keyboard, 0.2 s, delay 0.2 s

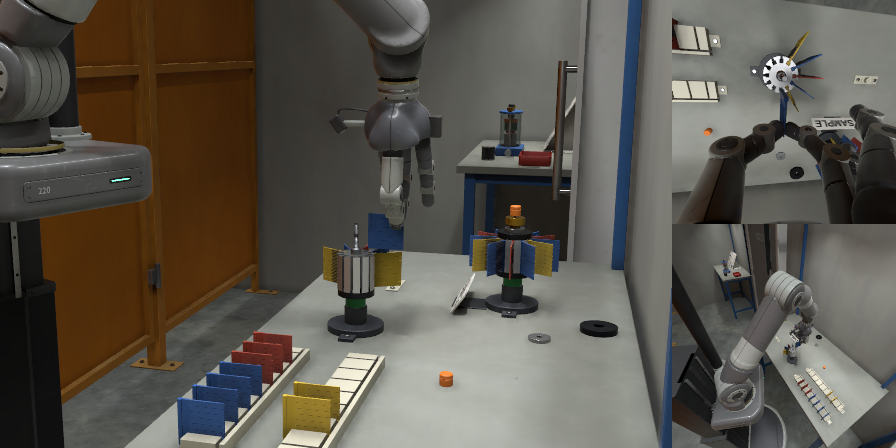R 95 244 1306, 3 99 13, 26 -13 96, 0, tips 0 -11 175, 30 94 176, 0 9 177, -30 96 176. Base. Camera 1296, 0 20 98, 100 0 0

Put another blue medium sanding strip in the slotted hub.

> f4
